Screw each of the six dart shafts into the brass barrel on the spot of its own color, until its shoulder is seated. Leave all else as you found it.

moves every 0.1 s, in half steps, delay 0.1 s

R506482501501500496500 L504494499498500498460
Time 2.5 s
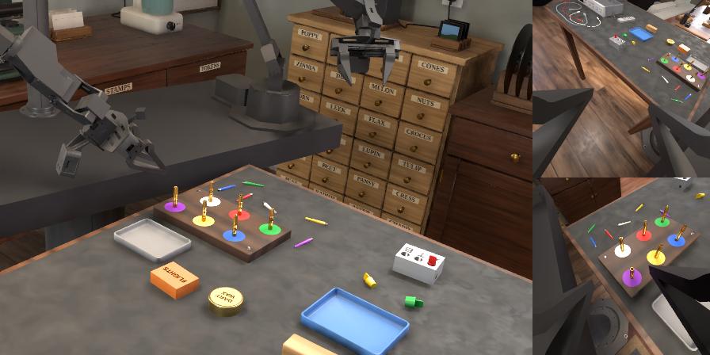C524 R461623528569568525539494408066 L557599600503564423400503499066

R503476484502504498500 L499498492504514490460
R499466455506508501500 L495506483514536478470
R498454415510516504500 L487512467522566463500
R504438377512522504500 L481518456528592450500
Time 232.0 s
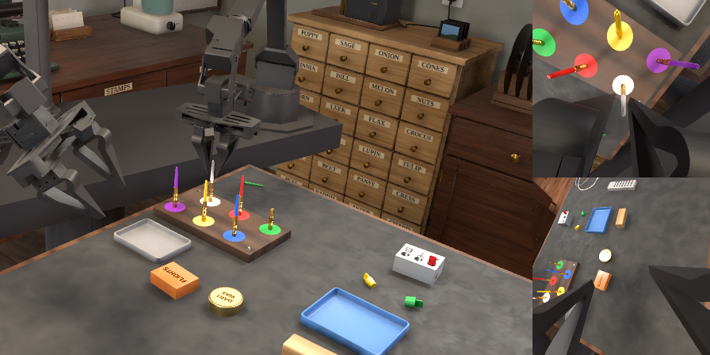C524 R459597443563577501481517403066 L485626533505600501406504534016

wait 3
L500484498498546500484
L500484498500594500500
L501482494502634500500
L506480489500642498500
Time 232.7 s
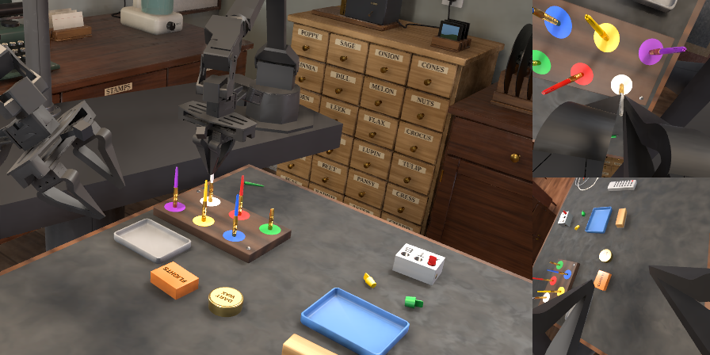C524 R459597443563578501481517403066 L484626533505600501423503563004

L506480489500642498500
L506480489500642498500
L506480489502642500500
L504480488502642500500
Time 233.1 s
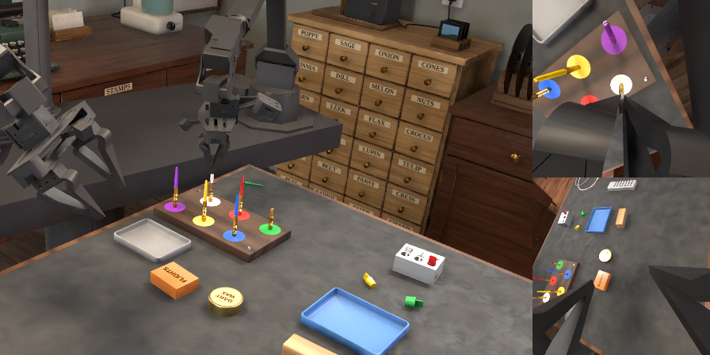C524 R459597443563577501481517403066 L484626533505600500497500600004

L506480489502642500500
L506480489502642500500
L506480489502642498500
L506480489502642498500
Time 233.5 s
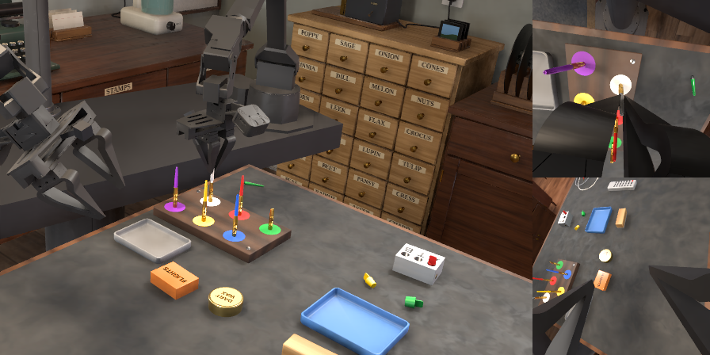C524 R459597443563578501481517403066 L484626533505600500574496567004

L506480489502642498500
L506480491502642498500
L506480491502642498500
L508480491502642498500
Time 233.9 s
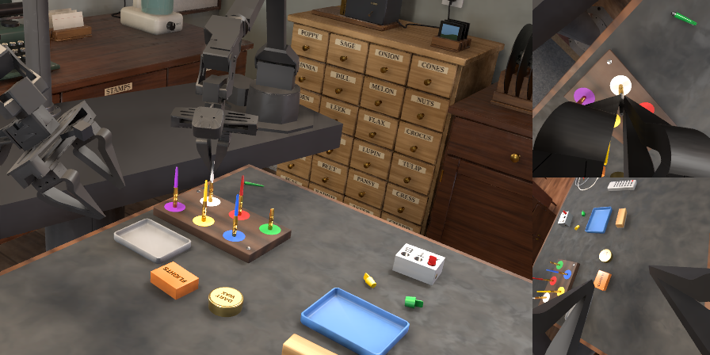C524 R459597443563578501481517403066 L484626533505600500599495487004

L508480491502642498500
L508480491502642498500
L506480491502642498500
L506478491502644498500
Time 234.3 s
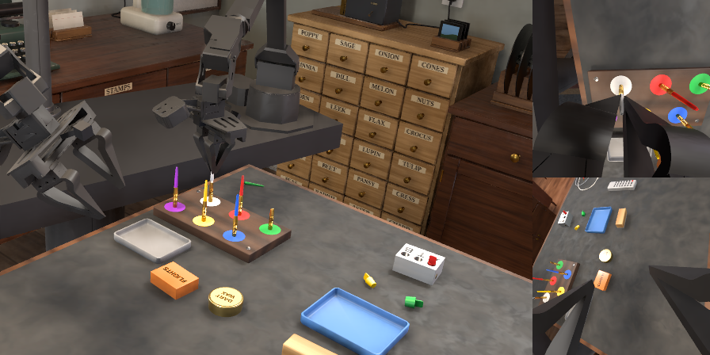C524 R459597443563577501481517403066 L484626533505600500555498416004

L506478491502644498500
L506478491502644498500
L504478490502642498500
L504478488502642500500
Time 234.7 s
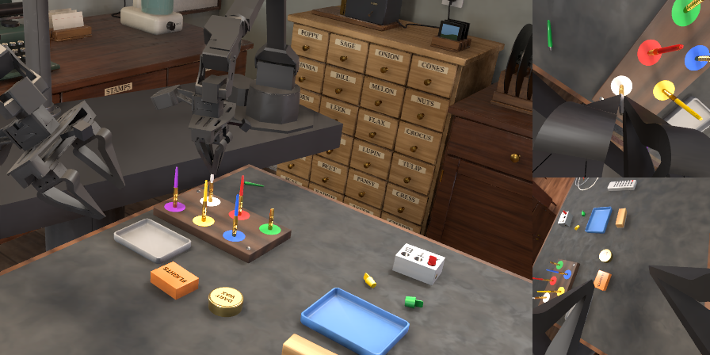C524 R459597443563577501481517403066 L484626533505600500471502404004

L504478488502642500500
L504478488502642500500
L504478488502642500500
L504480488500634500500
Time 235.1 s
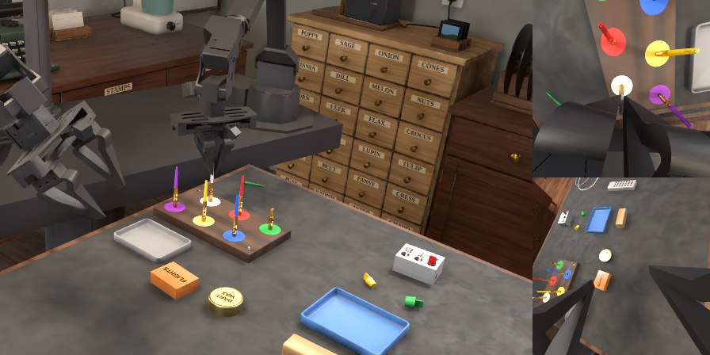C524 R459597443563577501481517403066 L484626533505600501409505460004

L504480488498594500500
L504480488496540501510
L506480489492468501509
L506480489489410502500
